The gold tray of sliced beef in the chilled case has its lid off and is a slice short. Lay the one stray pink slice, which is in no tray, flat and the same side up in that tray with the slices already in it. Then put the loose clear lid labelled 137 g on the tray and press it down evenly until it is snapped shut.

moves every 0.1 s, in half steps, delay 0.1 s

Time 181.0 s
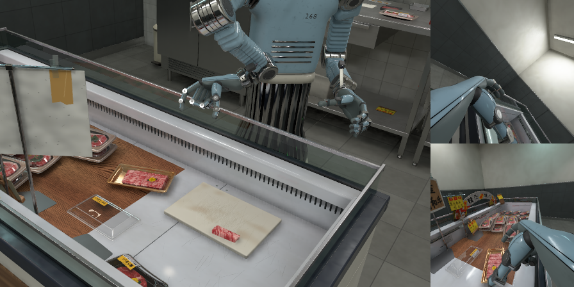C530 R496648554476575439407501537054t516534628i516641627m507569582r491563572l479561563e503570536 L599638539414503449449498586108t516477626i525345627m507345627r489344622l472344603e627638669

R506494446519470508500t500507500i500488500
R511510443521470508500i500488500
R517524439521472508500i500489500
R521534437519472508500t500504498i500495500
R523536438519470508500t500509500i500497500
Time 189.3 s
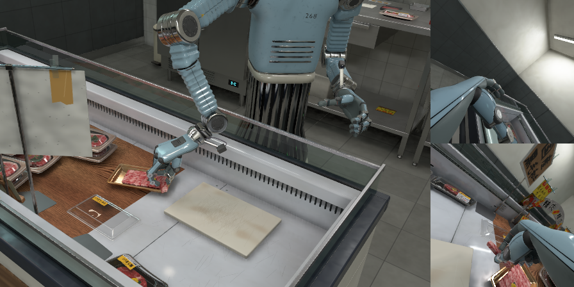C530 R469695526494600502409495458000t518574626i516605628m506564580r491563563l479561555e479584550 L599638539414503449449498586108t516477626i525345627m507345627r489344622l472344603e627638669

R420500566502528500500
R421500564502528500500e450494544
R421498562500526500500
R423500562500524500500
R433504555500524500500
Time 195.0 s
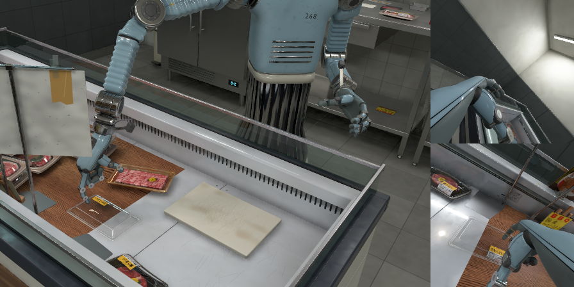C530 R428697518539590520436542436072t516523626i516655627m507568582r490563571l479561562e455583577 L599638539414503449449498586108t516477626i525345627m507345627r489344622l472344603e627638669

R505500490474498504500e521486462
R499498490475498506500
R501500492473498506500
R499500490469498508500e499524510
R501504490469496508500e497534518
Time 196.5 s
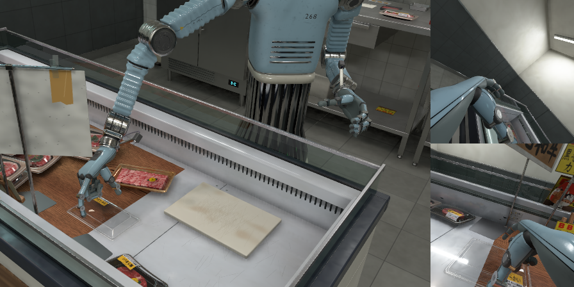C530 R428703507532592478440502420072t516523626i516655627m507568582r490563571l479561562e463599573 L599638539414503449449498586108t516477626i525345627m507345627r489344622l472344603e627638669

R498514498
R496530496
R498536498500498500500
R498530500
R500522500
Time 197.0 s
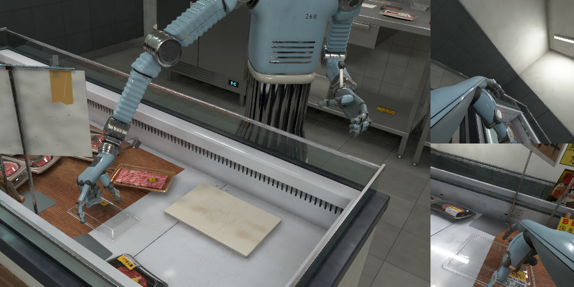C530 R427710506533592479441502419072t516523626i516655627m507568582r490563571l479561562e468611575 L599638539414503449449498586108t516477626i525345627m507345627r489344622l472344603e627638669

R502514500
R500508500
hold
hold
hold
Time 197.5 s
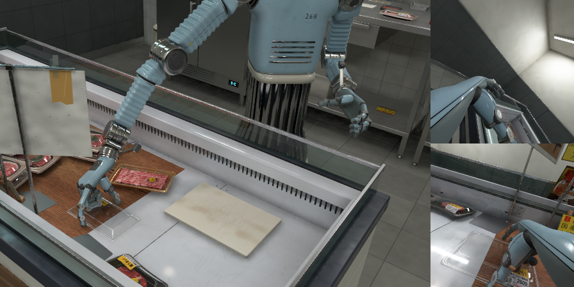C530 R427712506532592478441501419072t516523626i516655627m507568582r490563571l479561562e471615577 L599638539414503449449498586108t516477626i525345627m507345627r489344622l472344603e627638669

hold
R502500502
Rt500505500i500494500
Ri500494500
Rt500505500i500494501
Rt500504502i500494501
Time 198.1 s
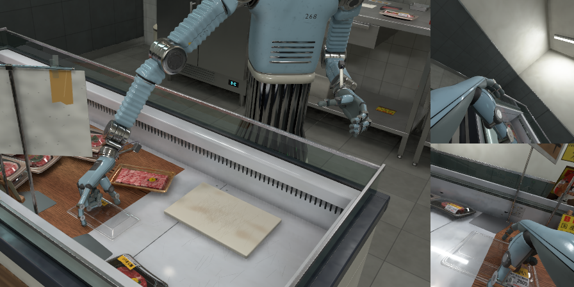C530 R427712506532592478441501419065t516528626i517651627m507568582r490563571l479561562e471614576 L599638539414503449449498586108t516477626i525345627m507345627r489344622l472344603e627638669

Rt500504502i500494501
Rt500506500
Rt500506499i499494500
hold
Ri500494500
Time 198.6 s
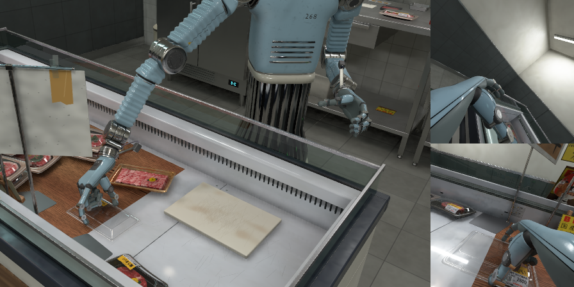C530 R427712506532592478441502419056t516535627i516645627m507568582r490563571l479561562e470614576 L599638539414503449449498586108t516477626i525345627m507345627r489344622l472344603e627638669

Rt500500502i500497501m500501499
Rt500501500i500496502m501500497r500500497l501500497
Rt500501499m501499496r500500496
Rt500501500i500495501m500499496l501500496
Rt500502500m500499496r500500496l501500497
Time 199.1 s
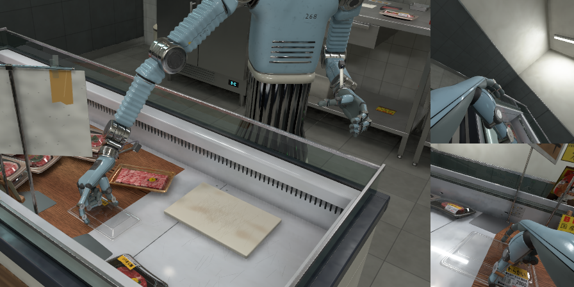C530 R427711506532592478441501419055t516534628i516642628m507568578r491563568l479561559e470614576 L599638539414503449449498586108t516477626i525345627m507345627r489344622l472344603e627638669

Rt500503500m500499496r500500496l501500497
Rt500503499m500499496r500500496l501500497
Rm500500496r500500497l500500497
R502500500m500500497r499501497l500500497
R502496500m500501497
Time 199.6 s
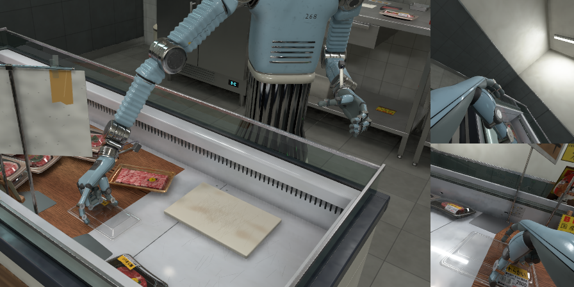C530 R427711506532592478441502419054t516535627i516643627m507567572r491562563l479561554e470614576 L599638539414503449449498586108t516477626i525345627m507345627r489344622l472344603e627638669

R500482500
R500462500500496500500r500502499
R507450515500488500500
R521450540500482500500
R531460563500480498500
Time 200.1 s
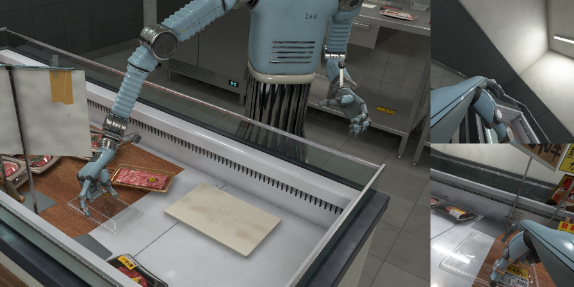C530 R428704508533592480445501416054t516535627i516642627m507568570r491564561l479561553e464602574 L599638539414503449449498586108t516477626i525345627m507345627r489344622l472344603e627638669

R540476579500480498500
R543490586500480498500
R543494588500480498500
R541494586500480498500e479480534
R540494581500480498500
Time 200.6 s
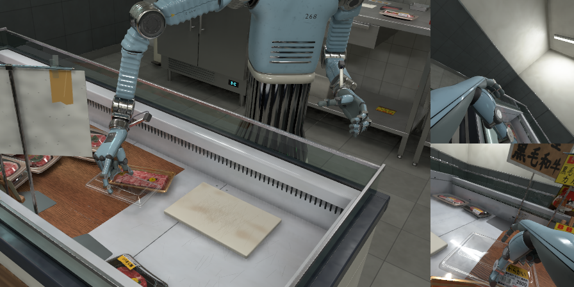C530 R440699533536592487462501407054t516535627i516642627m507568570r491564561l479561553e454587582 L599638539414503449449498586108t516477626i525345627m507345627r489344622l472344603e627638669

R536494575500482498500
R533496567500484498500
R526502554500486498500
R519514542500486498500
R514522525500486498500
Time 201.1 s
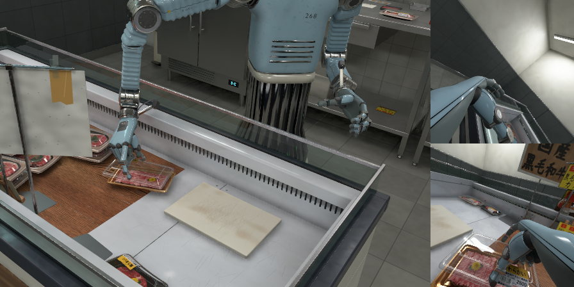C530 R448699549538592492476501403054t516535627i516642627m507568570r491564561l479561553e452587588 L599638539414503449449498586108t516477626i525345627m507345627r489344622l472344603e627638669

R505522510500490500500
R502518502502494500500
hold
hold
hold
